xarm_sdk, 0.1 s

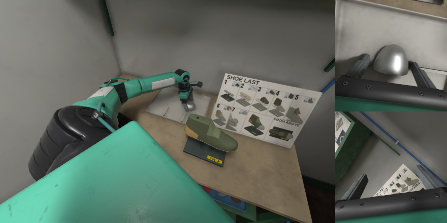R 607 -242 381, 91 40 7, 34 -67 -66, 110. L 642 431 24, 14 -30 -95, -91 -41 -1, 93. Base. Head 47 49. Camera 107 58 692, 44 48 -76, 73 -68 0
right.set_servo_cartesian([607.2, -242.1, 380.8, -83.9, -48.5, -70.9])
right.set_gripper_position(850)
left.set_servo_cartesian([641.8, 430.6, 24.0, -179.6, -19.1, -65.9])
left.set_gripper_position(721)
base.move(0.0, 0.0, 0.0)
head.move(47.3, 49.1)

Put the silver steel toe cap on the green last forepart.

right.set_servo_cartesian([607.3, -241.9, 380.8, -84.0, -48.5, -70.9])
left.set_servo_cartesian([641.9, 430.2, 19.2, -179.6, -19.1, -66.0])
